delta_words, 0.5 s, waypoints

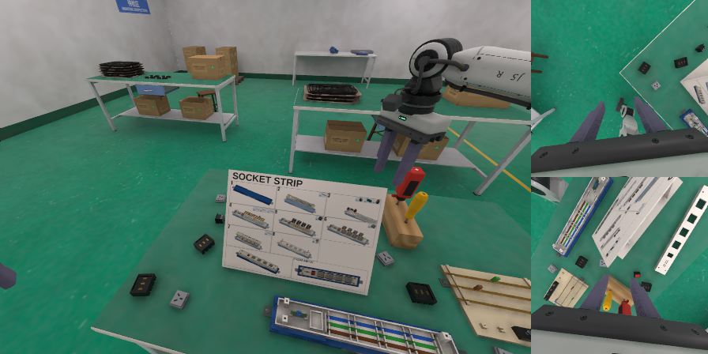R 322 305 411, 4 100 -2, -30 3 95, 50. L -397 280 104, -1 100 0, 73 0 69, 68. Base. Camera 1388, 0 61 79, 100 0 0

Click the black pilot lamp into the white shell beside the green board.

R right 25 down 168 away 87 tipaway 1 ccw 7 tipleft 2 L right 0 tipaway 0 B500500500
